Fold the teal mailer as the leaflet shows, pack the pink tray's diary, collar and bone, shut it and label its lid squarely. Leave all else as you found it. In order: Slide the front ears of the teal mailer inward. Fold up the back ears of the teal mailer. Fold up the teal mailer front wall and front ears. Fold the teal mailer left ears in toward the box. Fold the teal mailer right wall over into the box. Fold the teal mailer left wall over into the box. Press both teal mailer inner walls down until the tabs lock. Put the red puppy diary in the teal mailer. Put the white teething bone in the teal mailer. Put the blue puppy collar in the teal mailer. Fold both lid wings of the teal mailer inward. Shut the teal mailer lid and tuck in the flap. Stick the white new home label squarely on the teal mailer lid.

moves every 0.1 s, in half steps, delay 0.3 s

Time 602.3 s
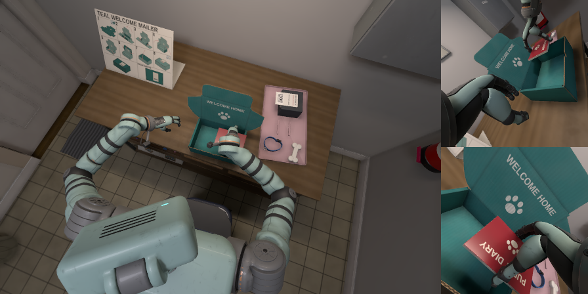C571 R511720334500600500530500595080t513489603i518581605m503582605e562699265 L450713344523596513416526452036t513485605i518437605m503436605e366697284

R456564511
R480578504
R496578500
R501570498
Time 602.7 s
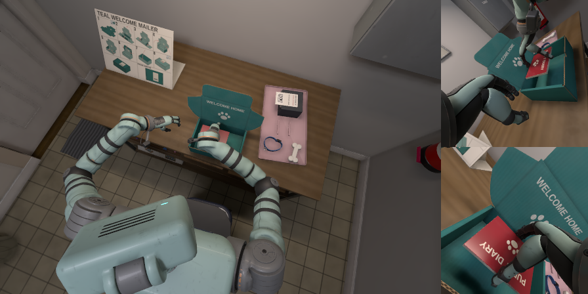C571 R493727339500600500530500595080t513489603i518581605m503582605e547698273 L450713344523596513416527452036t513485605i518437605m503436605e366697284

R503556497e502504495
R503540497t500516504i500490501m500494500
R503520497t500505501i500497500m500498500
Rt500499500i500501500m500501500
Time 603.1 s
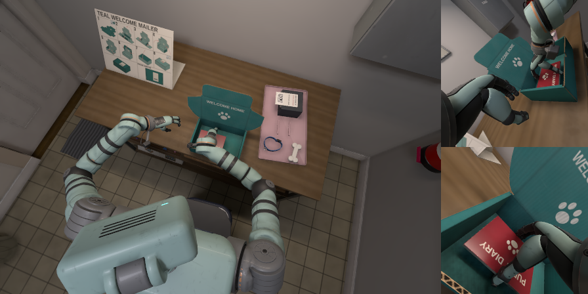C571 R492743340500600500530500595080t513489603i518581605m503582605e544701271 L450713344523596513416527452036t513485605i518437605m503436605e366697284

Rt500499499i500501500
Rt500498499i500502500m500502500
R503502499t500498499i500502500m500503500
Rt500495498i500506499m500509500
